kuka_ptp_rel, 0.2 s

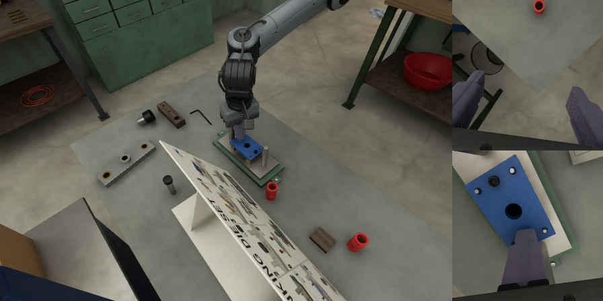R joints -24 -13 50 105 -47 -75 148, 159 -423 71, 0 0 -100, 46 -89 0, 0. L joints 94 11 -115 97 -58 -3 -107, 452 -9 307, 9 -13 -99, -97 20 -11, 94. Torso joints 672. Base. Camera 643 -398 627, -60 -9 -79, -8 100 -5

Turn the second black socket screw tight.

R: PTP_REL {A1 0.09, A2 -0.68, A3 0.07, A4 0.48, A5 1.77, A6 -0.51, A7 15.34}
L: PTP_REL {A1 0.14, A2 0.06, A3 0.10, A4 0.18, A5 -0.12, A6 0.08, A7 0.12}
SET_torso({t1 -1.5})
